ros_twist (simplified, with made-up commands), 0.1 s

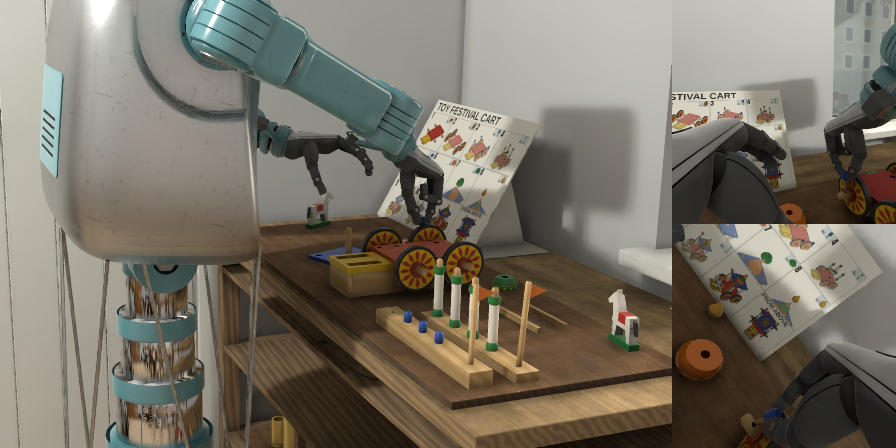R 527 113 870, 2 -9 -100, 98 17 0, 1, tips 15 35 124, 16 58 125, 7 45 63. L 430 258 923, 26 -71 -65, -94 -4 -34, 89, tips 15 5 124, 21 -98 125, 4 -99 125. Base. Camera -366 -1599 1307, 38 90 -23, 92 -38 2

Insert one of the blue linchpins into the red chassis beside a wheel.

right_twist: {linear: {x: -0.001, y: 0.002, z: -0.009}, angular: {x: 0.00, y: 0.00, z: 0.00}}
right_gripper: {position: 0.000}
right_thumb: {thumb_x: 0.000, thumb_y: 0.000, thumb_z: 0.000}
right_index: {index_x: 0.000, index_y: 0.000, index_z: 0.000}
right_middle: {middle_x: 0.000, middle_y: 0.000, middle_z: 0.000}
left_twist: {linear: {x: 0.000, y: 0.000, z: 0.000}, angular: {x: 0.00, y: 0.00, z: 0.00}}
left_gripper: {position: 0.089}
left_thumb: {thumb_x: 0.000, thumb_y: 0.000, thumb_z: 0.000}
left_index: {index_x: 0.000, index_y: 0.000, index_z: 0.000}
left_middle: {middle_x: 0.000, middle_y: 0.000, middle_z: 0.000}
cmd_vel: {linear: {x: 0.000, y: 0.000}, angular: {z: 0.00}}
